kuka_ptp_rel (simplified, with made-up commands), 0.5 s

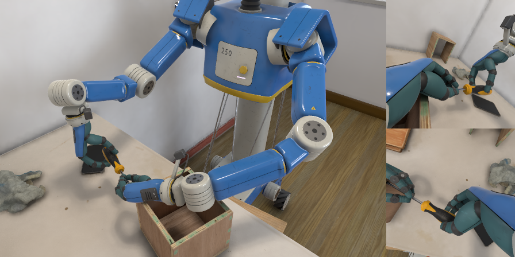R joints 58 13 -3 59 33 -113 48, 641 -106 860, -56 46 -69, 67 -24 -70, 25, tips 14 25 124, 24 64 125, 6 66 125. L joints 54 38 -55 65 137 -37 -4, 670 1 859, -28 -88 -38, -95 31 -2, 0, tips 16 -39 124, 23 -51 125, 7 -53 125. Torso joints 517. Base. Camera 1004 483 1443, -64 -49 -59, -61 79 0

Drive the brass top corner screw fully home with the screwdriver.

R: PTP_REL {A1 -18.70, A2 3.22, A3 -12.18, A4 39.25, A5 -18.54, A6 15.81, A7 4.09}
R: GRIP(45.1)
R: SET_thumb({thumb_x -3.2, thumb_y -31.1, thumb_z 5.2})
R: SET_index({index_x 1.2, index_y 22.3, index_z 2.4})
R: SET_middle({middle_x 0.7, middle_y 21.1, middle_z 3.3})
L: PTP_REL {A1 0.05, A2 -0.04, A3 -0.06, A4 -0.04, A5 -0.02, A6 0.04, A7 0.03}
L: SET_thumb({thumb_x 0.3, thumb_y -1.3, thumb_z 0.2})
L: SET_index({index_x 0.2, index_y 1.4, index_z 0.9})
L: SET_middle({middle_x -0.9, middle_y 2.3, middle_z 0.0})
